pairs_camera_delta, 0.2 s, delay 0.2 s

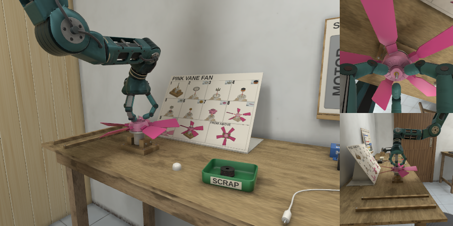R -113 25 766, 3 99 16, 70 10 -70, 37, tips 0 -26 136, 22 13 136, -25 15 137. Base. Camera 1035, -3 -99 -16

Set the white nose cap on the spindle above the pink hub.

position x=+30 y=-29 z=-49 rotation rx=+0.0 ry=+10.2 rz=+1.9 grip=+1 thumb thumb_x=+0 thumb_y=-1 thumb_z=+0 index index_x=+1 index_y=+1 index_z=+0 middle middle_x=+2 middle_y=-1 middle_z=+0 | base forward=+0 left=+0 turn_left=+0.0
